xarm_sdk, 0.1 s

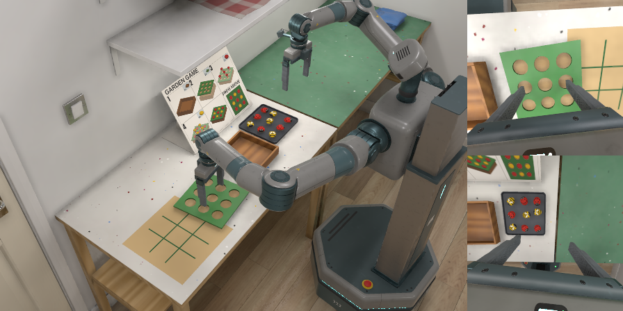R 521 33 208, 0 0 -100, 0 -100 0, 128. L 437 622 46, 0 0 -100, -23 97 0, 109. Base. Camera -474 1424 1390, 51 -51 -69, -72 -69 -2
right.set_servo_cartesian([521.2, 32.9, 208.4, 179.9, 0.1, 0.0])
right.set_gripper_position(850)
left.set_servo_cartesian([436.9, 622.0, 45.8, -179.9, -0.3, -166.9])
left.set_gripper_position(723)
base.move(0.0, 0.0, 0.0)

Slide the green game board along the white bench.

right.set_servo_cartesian([521.2, 32.6, 208.3, 180.0, 0.1, 0.0])
left.set_servo_cartesian([437.1, 621.3, 26.7, -179.9, -0.2, -166.9])
